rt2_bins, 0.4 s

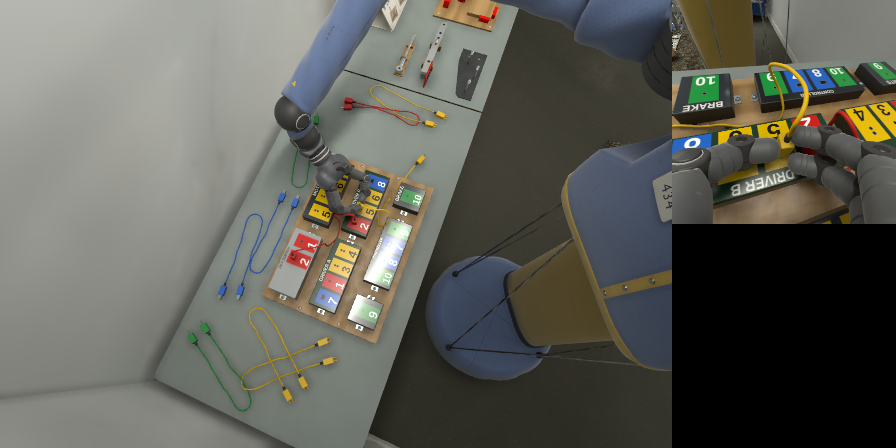R 546 -327 916, -47 62 -63, 76 64 6, 7, tips 0 -15 158, 15 14 161, -15 14 161. Base. Camera 627 86 2005, 0 -32 -95, -99 16 -5

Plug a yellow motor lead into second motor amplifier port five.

0 127 128 126 128 128 128 255 128 128 128 128 128 128 128 128 128 128 128 128
